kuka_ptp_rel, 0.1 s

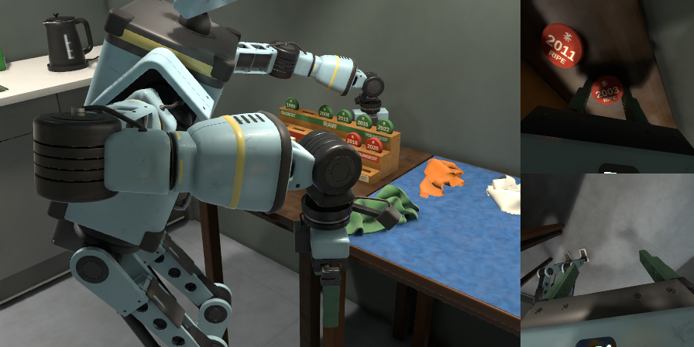R joints 62 105 -42 120 -81 80 -161, 336 -507 957, 0 0 -100, 0 -100 0, 110. L joints 102 47 -98 45 96 -71 -89, 592 515 773, 0 0 -100, 100 4 0, 53. Torso joints 412. Base. Camera 261 -1139 1442, -2 91 -42, 100 1 -4

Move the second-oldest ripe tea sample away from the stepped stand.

R: PTP_REL {A1 -0.02, A2 0.04, A3 -0.10, A4 0.00, A5 -0.01, A6 -0.10, A7 -0.04}
L: PTP_REL {A1 2.00, A2 0.59, A3 -2.78, A4 1.30, A5 1.63, A6 0.11, A7 0.52}
L: GRIP(41.9)
